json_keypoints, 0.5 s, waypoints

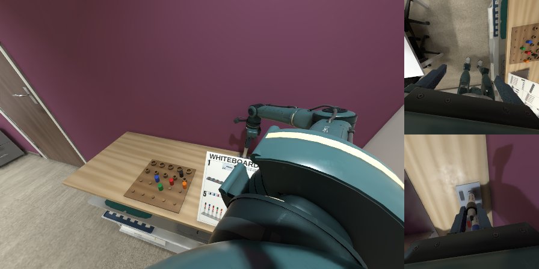R 241 -689 137, 1 0 -100, 42 -91 0, 24. L 393 140 443, 0 0 -100, 0 -100 0, 110. Base. Head -52 36. Camera 83 -69 630, 50 -64 -59, -79 -62 0
{"right": {"points": [240.6, -688.7, 256.8, 232.3, -668.7, 136.7, 250.6, -708.7, 136.8]}, "left": {"points": [392.6, 140.1, 562.6, 392.9, 75.0, 442.7, 392.6, 205.0, 442.6]}, "base": [0.0, 0.0, 0.000], "head": [-0.907, 0.629]}

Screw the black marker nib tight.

{"right": {"points": [240.2, -689.3, 255.5, 253.2, -672.9, 135.7, 229.5, -704.8, 135.4]}, "left": {"points": [392.7, 139.8, 562.9, 392.9, 74.8, 442.9, 392.7, 204.8, 442.8]}, "base": [0.0, 0.1, 0.000]}
